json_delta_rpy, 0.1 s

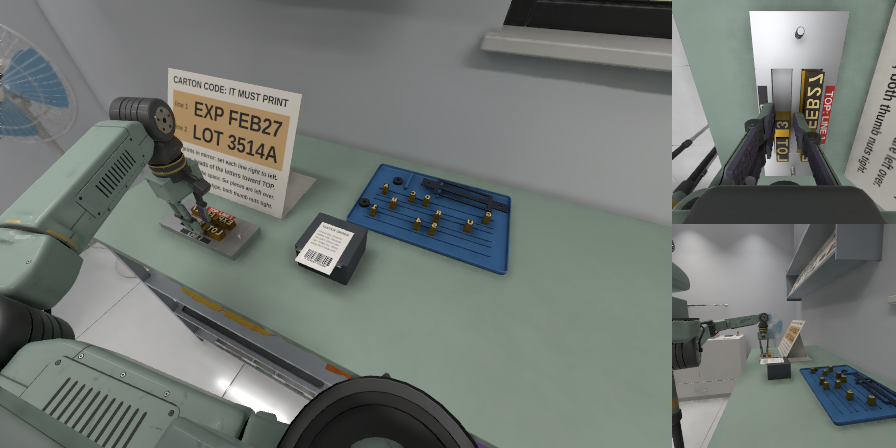R 529 485 868, 1 0 -100, 99 -10 0, 24. Base. Head 21 46. Camera 231 28 1320, 64 24 -73, 35 -94 0

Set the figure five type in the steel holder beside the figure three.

{"arm": {"position": {"x": 0.1, "y": 0.0, "z": 1.5}, "grip": 0.27}}
